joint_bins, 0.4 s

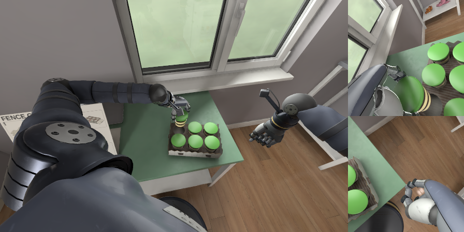R joints 78 27 -86 89 82 -88 92, 501 -61 937, -55 32 -77, 66 -39 -64, 0, tips 33 78 95, 29 109 121, 5 40 64, -10 37 59, -22 38 54. L joints 43 70 -61 125 42 -57 47, 468 262 914, 0 0 -100, -97 24 0, 65, tips 15 -8 124, 24 -90 125, 6 -88 125, -10 -42 56, -22 -42 51. Torso joints 733. Head 36 52. Camera 112 44 1437, 50 36 -78, 58 -81 0

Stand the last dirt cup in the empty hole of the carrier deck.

128 128 128 128 128 128 128 0 128 128 128 128 128 128 128 128 128 128 128 128 128 128 128 109 120 121 114 102 145 135 135 128 128 128 128 128 128 128 128 128 128 128 128 128 128 128 128 128 128
